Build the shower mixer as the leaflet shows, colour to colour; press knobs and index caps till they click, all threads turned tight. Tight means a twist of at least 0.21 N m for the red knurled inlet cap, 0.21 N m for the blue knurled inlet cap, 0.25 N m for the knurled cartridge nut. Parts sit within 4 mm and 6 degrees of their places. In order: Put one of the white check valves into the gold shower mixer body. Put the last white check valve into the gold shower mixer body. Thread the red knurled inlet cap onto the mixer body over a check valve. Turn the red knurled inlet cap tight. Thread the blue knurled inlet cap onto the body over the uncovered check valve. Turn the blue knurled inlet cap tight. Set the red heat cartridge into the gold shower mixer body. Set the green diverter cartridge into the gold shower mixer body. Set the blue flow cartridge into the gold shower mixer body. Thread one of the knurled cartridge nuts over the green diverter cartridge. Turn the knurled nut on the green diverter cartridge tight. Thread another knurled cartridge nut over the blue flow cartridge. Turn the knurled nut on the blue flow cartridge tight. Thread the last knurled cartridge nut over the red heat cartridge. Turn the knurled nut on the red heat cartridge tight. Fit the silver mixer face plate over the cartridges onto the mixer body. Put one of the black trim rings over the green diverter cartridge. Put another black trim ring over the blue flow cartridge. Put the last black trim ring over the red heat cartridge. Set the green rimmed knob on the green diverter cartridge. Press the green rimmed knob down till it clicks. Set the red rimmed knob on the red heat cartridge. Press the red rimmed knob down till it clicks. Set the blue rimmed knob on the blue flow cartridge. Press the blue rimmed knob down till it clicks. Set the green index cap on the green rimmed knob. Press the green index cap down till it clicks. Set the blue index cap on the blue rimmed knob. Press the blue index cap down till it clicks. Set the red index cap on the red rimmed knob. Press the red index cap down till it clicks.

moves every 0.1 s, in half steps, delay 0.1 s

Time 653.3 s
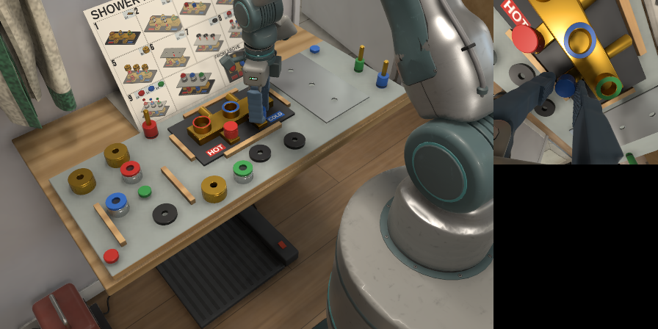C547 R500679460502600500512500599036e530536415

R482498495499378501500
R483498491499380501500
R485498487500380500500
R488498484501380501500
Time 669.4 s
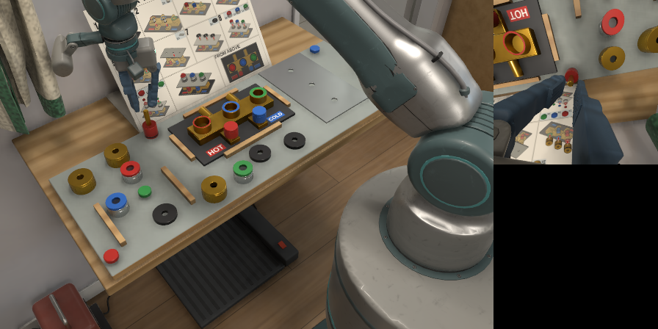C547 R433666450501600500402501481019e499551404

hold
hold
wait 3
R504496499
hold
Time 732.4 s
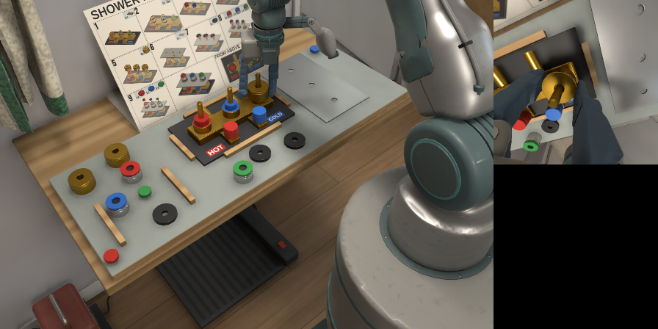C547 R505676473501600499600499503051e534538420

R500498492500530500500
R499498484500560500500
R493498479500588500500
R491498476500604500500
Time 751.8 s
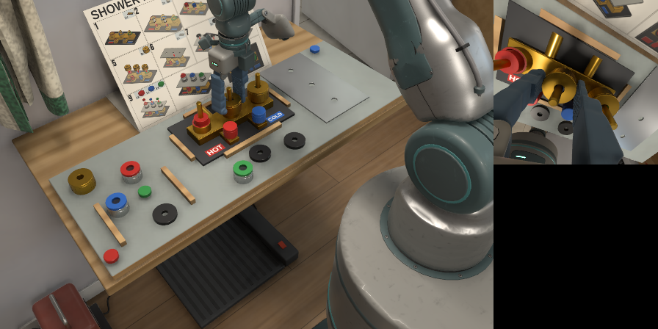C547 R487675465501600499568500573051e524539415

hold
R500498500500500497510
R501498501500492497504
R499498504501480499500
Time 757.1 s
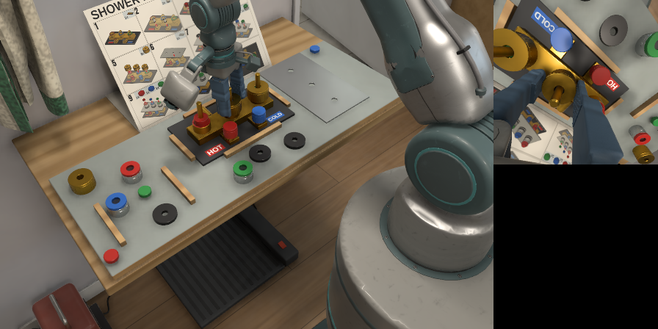C547 R479675455501600498444499417051e520538410

R485498525504626501500
R494498528504624501500
R499498528504624499500
R505498528504624499500
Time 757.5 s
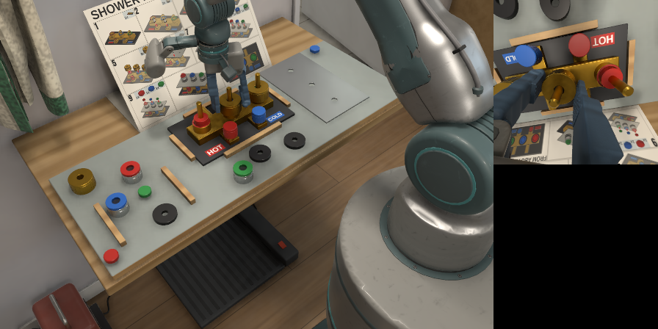C547 R476675460500600498400500503051e519541413

R512496527504626499500
R519496523503626497500
R524496519501626499500
R527496513501624499500
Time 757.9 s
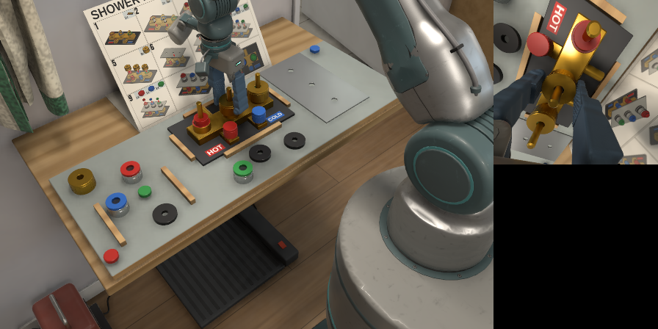C547 R478675465500600499431500572051e520541415

R530498508501624499500
R531498501500624497500
R530498493500622497500
R526498489500608497500
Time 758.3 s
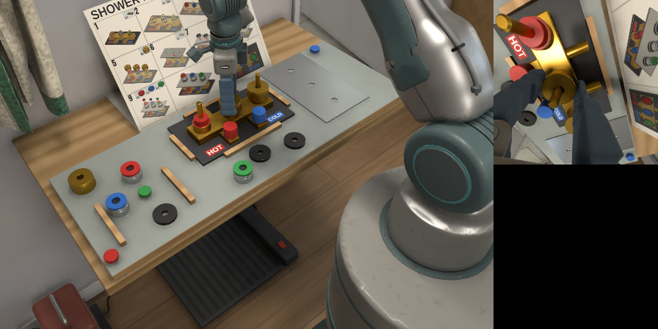C547 R483675467500600500512500599051e522541416

R521498488499588499500
R513498490499550499500
R506498494499518499500
R503498497499502499500
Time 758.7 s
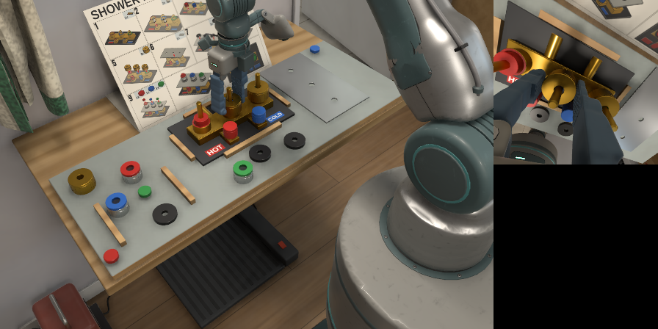C547 R487675466501600500568500573051e524539415

hold
hold
R503496500499492499510
R503496503499478499505
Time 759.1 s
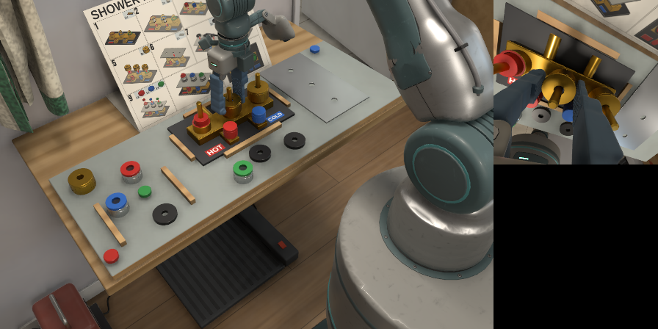C547 R487675466501600500569500573051e524539415

R494496508500440500500
R483496511500402500500
R473498507500382500500
R469498502500378500500
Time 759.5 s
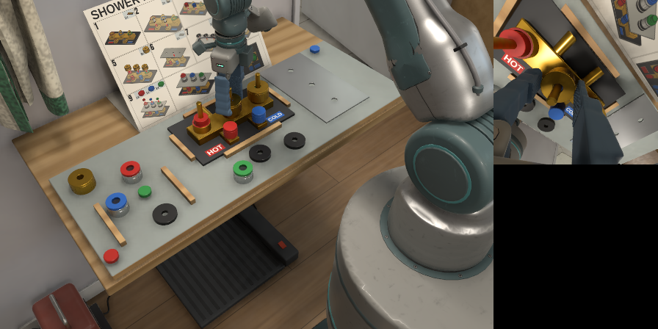C547 R484675467501600499526500596056e523540416

R472498494500378500500
R473498490501380501500
R476498484501380501500
R481496480499380501500
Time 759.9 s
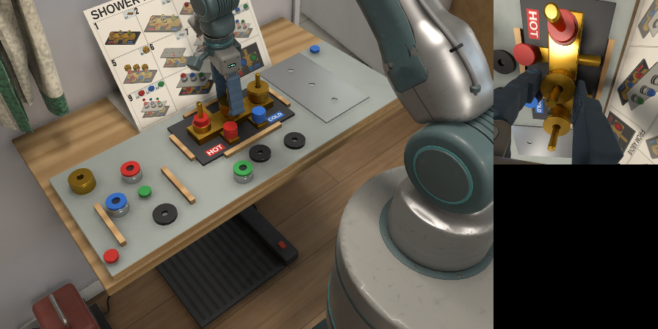C547 R479675466501600500444500583056e520542415

R485496476499378501500
R491498473499378501500
R498498469500380500500
R501498469500380500500
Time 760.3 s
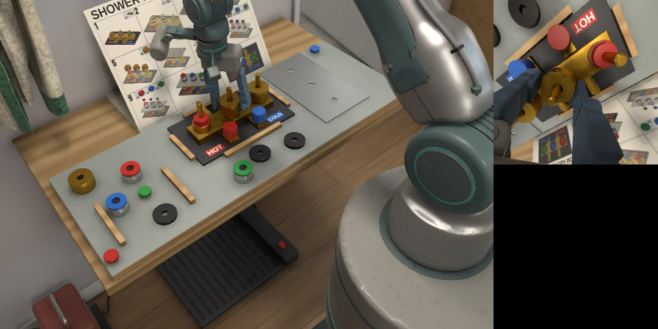C547 R476675461501600500400501501056e518540412

R508498470499380501500
R515498475499380501500
R520496478500380500500
R523496481500378500500
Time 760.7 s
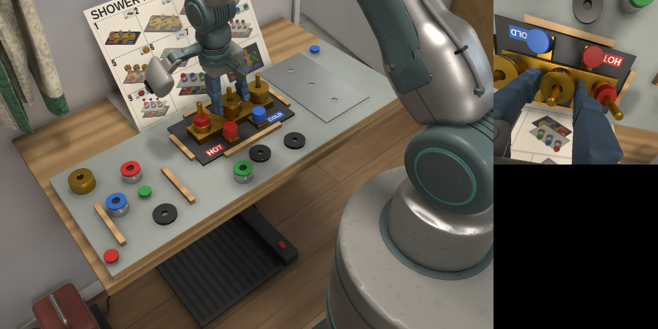C547 R477675456500600500426500433056e519539411

R527498485499378499500
R531498492499380499500
R533498499499380499500
R531498503499378499500
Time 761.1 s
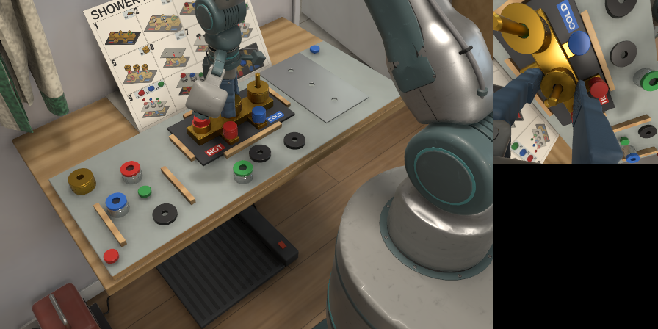C547 R483675454500600499513499401056e522536410

R527498510500378500500
R525498515500380500500
R521498519501380499500
R517498523501378499500
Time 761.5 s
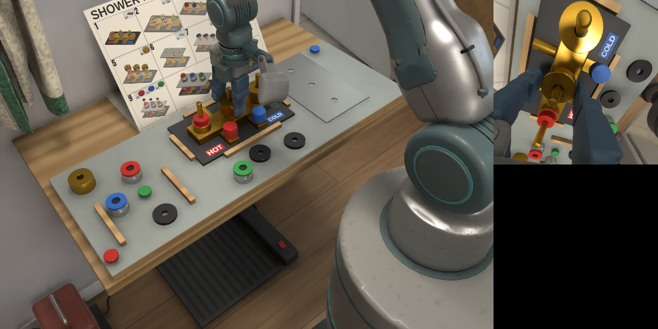C547 R488675457500600499583499445056e525536412

R509498527501378499500
R505496528500382500500
R500498523500396500500
R495498518501416499484
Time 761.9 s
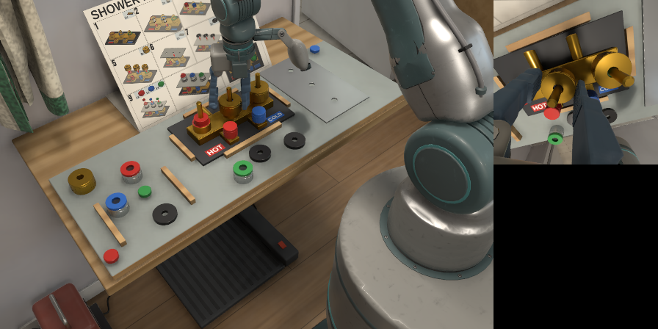C547 R489675462501600499599500515056e525537414

R494498508501450499500
R497496503
hold
R503496497501506501500
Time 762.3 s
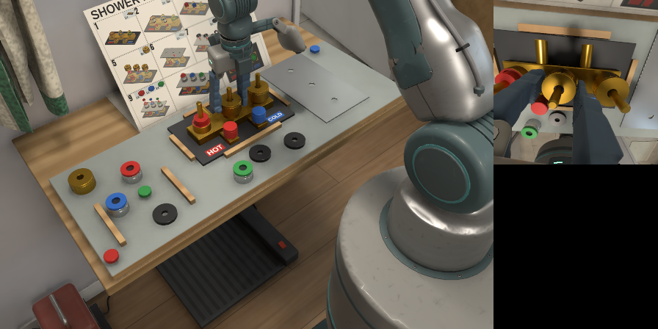C547 R488675464502600499590499544051e525538415

R504496490501534501500
R505496485500566500500
R502496476500596500500
R499498473500614500500
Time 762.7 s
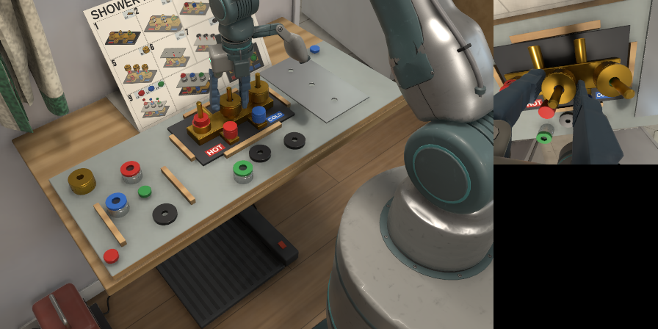C547 R489675462501600499599499514051e525537414

R492498472500624500500
R488498473499624501500
R482498476499624501500
R478498480500624503500
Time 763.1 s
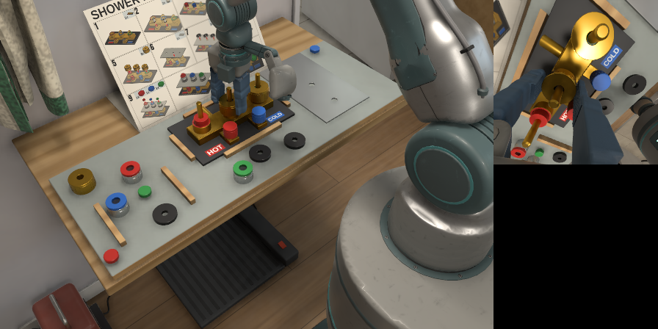C547 R488675457502600500575498434051e524536411

R473498487500626503500
R470498492500624503500
R472498499500624503500
R472498505503624503500
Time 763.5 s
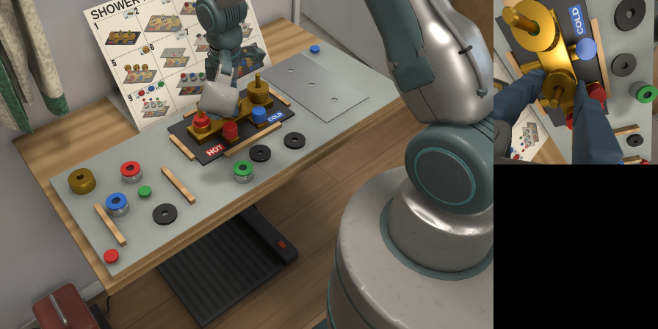C547 R483675454502600499496499400051e522537410

R474498511503626503500
R477498517503626503500
R481498521504624501500
R487496524503624500500
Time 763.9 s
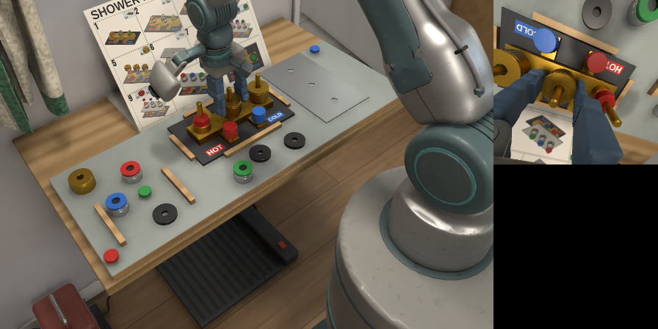C547 R477676457500600499414500450051e519539411

R494496528503626500500
R499496528503626500500
R507496527503624500500
R512496524501624499500
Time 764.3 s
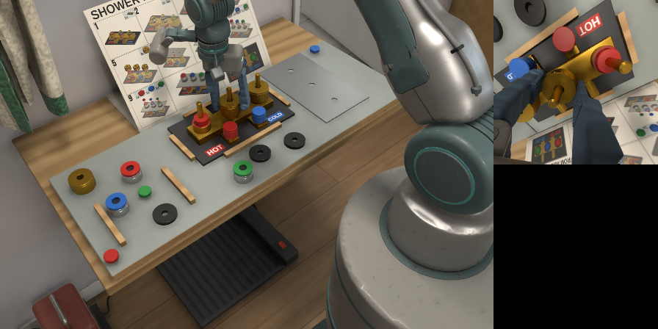C547 R476676463500600499406500535051e519541414

R518496522501626499500
R522496517501626499500
R527496510501624499500
R528496506501624499500
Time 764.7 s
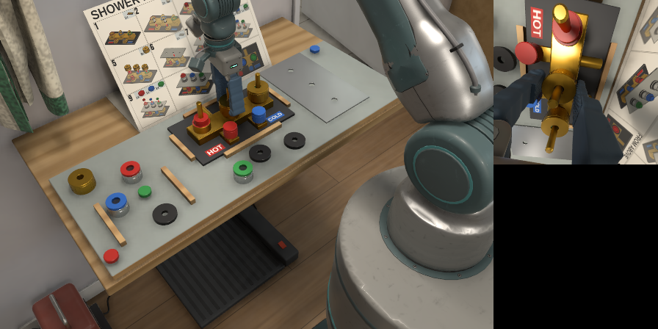C547 R480676466500600500458500591051e520542415

R530496499501626499500
R530496493501624499500
R524498491500608500500
R519498488500586500500
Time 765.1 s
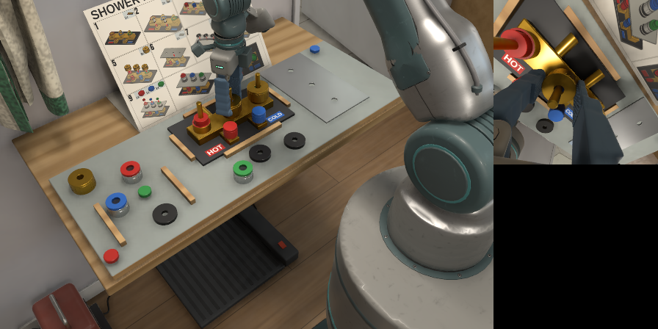C547 R485676467501600500543500590051e523540416

R511496492499550499500
R506496494499520499500
hold
hold
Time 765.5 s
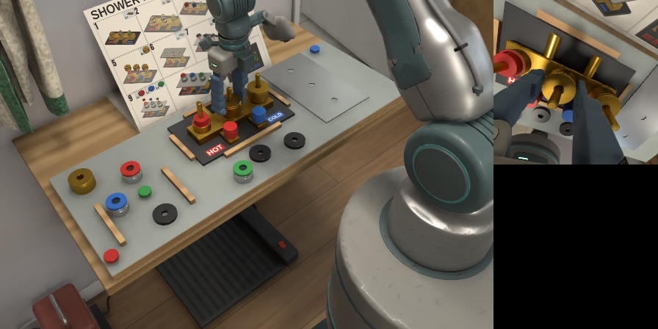C547 R487676465501600500569500573051e524539416

R501496501500492500510
R500496503500478500504
R491496508500440500500
R483496511500402500500
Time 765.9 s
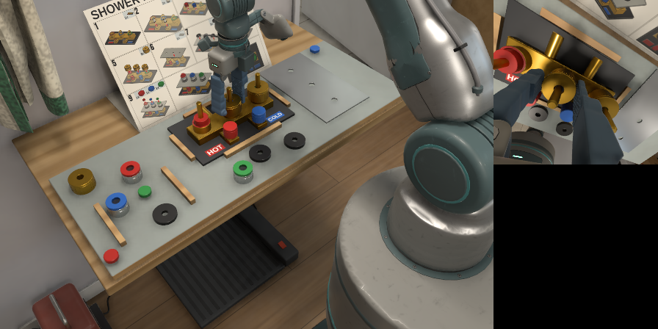C547 R487676466501600500561500579060e524539416

R474498508500382500500
R472498502500380500500
R472498494500380500500
R473498490501378501500
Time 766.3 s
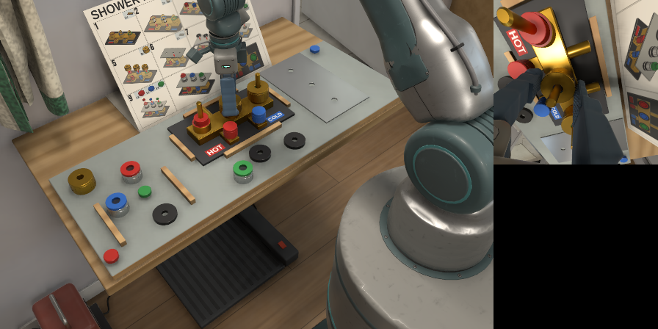C547 R481676467501600499484501599055e522541416

R476498484501378501500
R481498480500378500500
R483496474500380500500
R489496472499380501500
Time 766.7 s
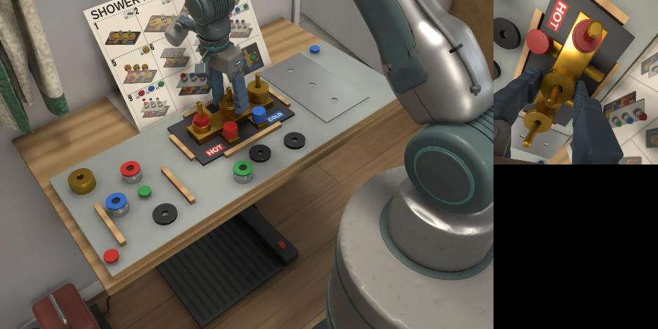C547 R476676464501600500410501543055e518542414

R496496470499380501500
R502498470499378501500
R510500470500378500500
R516498473500380500500
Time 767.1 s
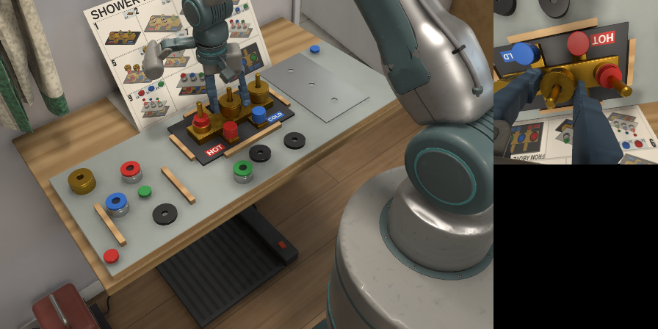C547 R476676458500600500405500469055e518540412

R520496478500380500500
R523498481499380499500
R527498488499380499500
R528498492499380499500
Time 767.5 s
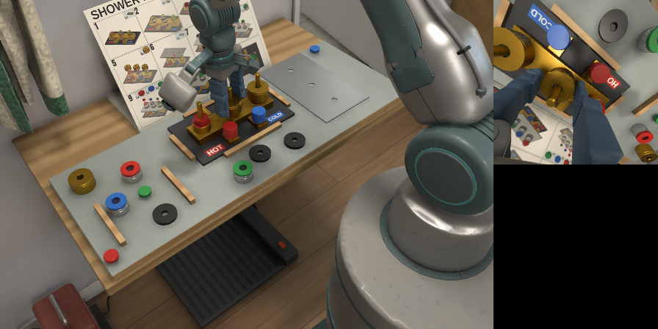C547 R480676454500600500460500408055e520537410

R531496498499378499500
R531498503499378499500
R530498510499378499500
R527498516500380500500
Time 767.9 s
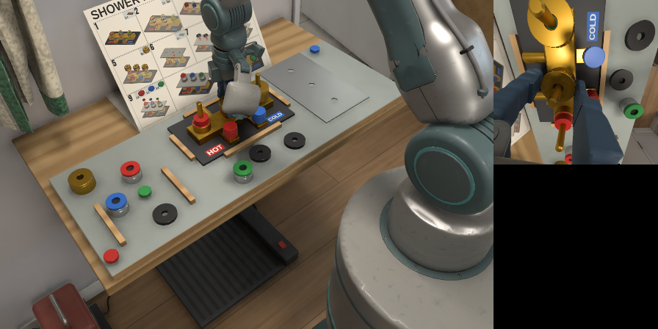C547 R486676455500600499553499415055e523536411

R521498519500380500500
R517498523500380500500
R509498527501378499500
R504498527501380499500
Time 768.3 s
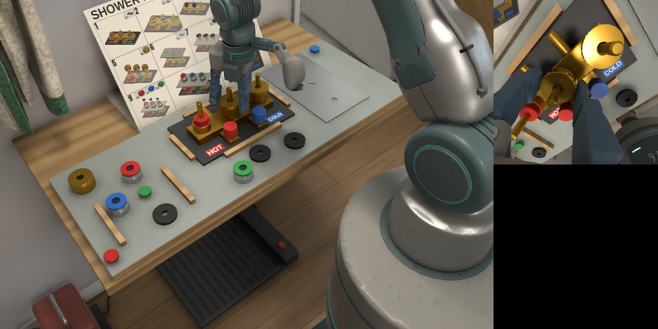C547 R489676459500600498596499474055e525536412

R500498523501396499500
R495496518500416500485
R496496510500452500500
R497498503501482501500
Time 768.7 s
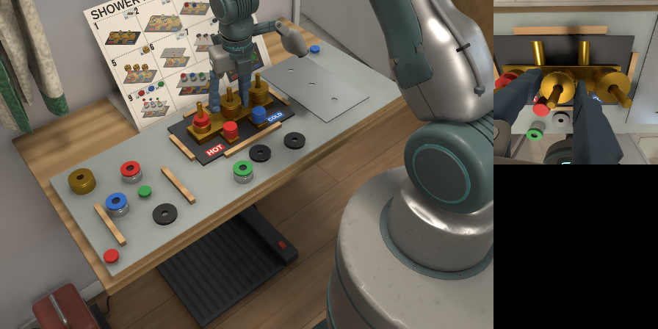C547 R489675464501600499591499541055e525538415

hold
R503498497
hold
R504498496500506500500
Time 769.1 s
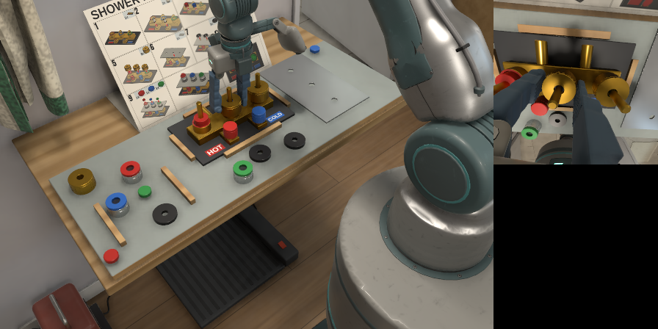C547 R488675464501600499590500544051e525538415

R504498490500532500500
R506498483500564500500
R503498475500596500500
R499498470500616500500
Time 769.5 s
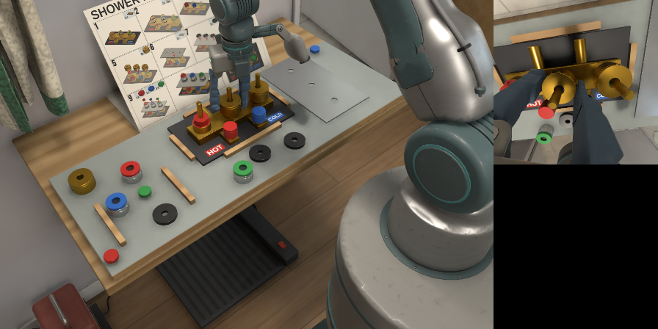C547 R489675462501600499599499515051e525538414

R493498470500624500500
R488498473499624501500
R482498476499624501500
R478498480499624501500
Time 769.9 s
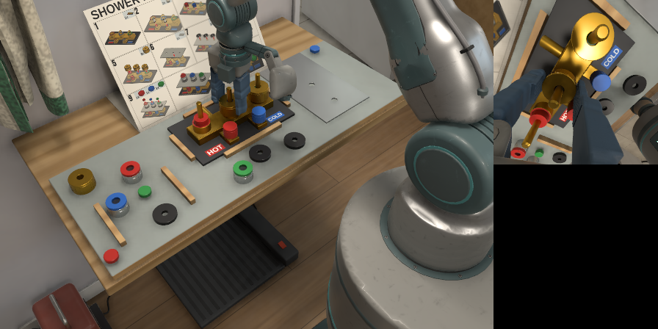C547 R488676457502600500575499434051e524536411

R472498485500626503500
R470498492500626503500
R470498498501624504500
R470498504501624504500
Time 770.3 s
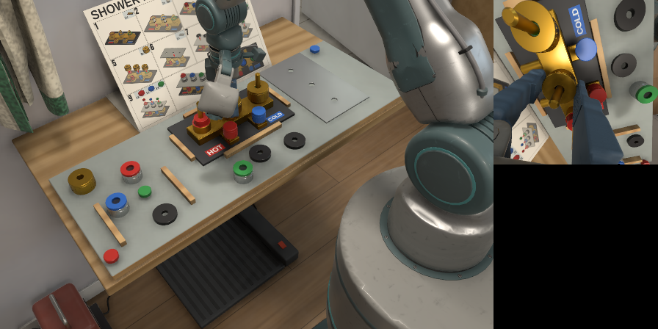C547 R483676454502600499495499400051e521537410

R473498512503624503500
R477498517503624503500
R481498521503626503500
R485498525504626501500
